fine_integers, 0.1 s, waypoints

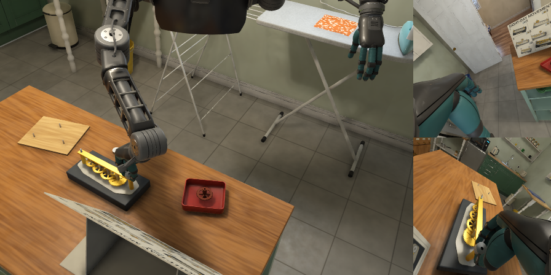R 602 -181 102, 0 0 -100, -73 -69 0, 18, tips 14 31 124, 24 64 125, 6 64 125, -10 43 56. L 381 467 377, 0 0 -100, -100 0 0, 96, tips 15 12 123, 21 -106 124, 4 -106 125, -13 -107 122. Base. Camera 1291 45 906, -73 0 -68, -3 100 3
60228,-18070,10198,-28827,12439,-18,1780,1438,3094,12428,2398,6375,12515,590,6373,12530,-989,4283,5599,38121,46717,37737,-22211,22204,25,9600,1503,1198,12309,2111,-10565,12424,399,-10618,12530,-1255,-10689,12155,0,0,0

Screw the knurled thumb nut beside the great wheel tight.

60221,-18083,10200,-27370,15385,-21,336,1538,3494,12328,2398,6175,12415,590,6173,12430,-983,4162,5706,38138,46716,37669,-22212,22208,5,9600,1501,1197,12309,2112,-10565,12424,399,-10618,12530,-1256,-10689,12155,-35,-57,-4
